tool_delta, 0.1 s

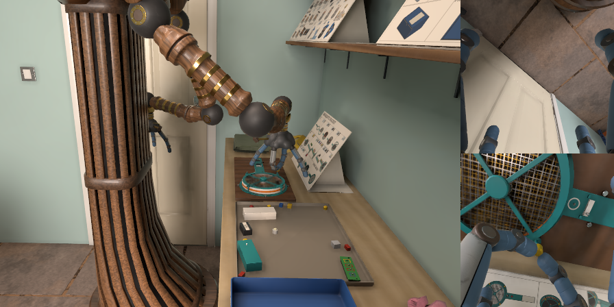R 221 546 1449, 0 100 0, 51 0 86, 8, tips 0 -14 163, 126 0 172, 0 14 163, -126 0 171. L -441 611 1898, 0 100 0, -1 0 -100, 195, tips 0 110 179, 110 0 179, 0 -110 179, -110 0 179. Base. Camera 611, 1 31 95, 100 -2 0

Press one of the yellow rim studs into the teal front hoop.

R499498500500500500492t500502499i500500500m500497498r499500500 L500500500500500500500 B500500500
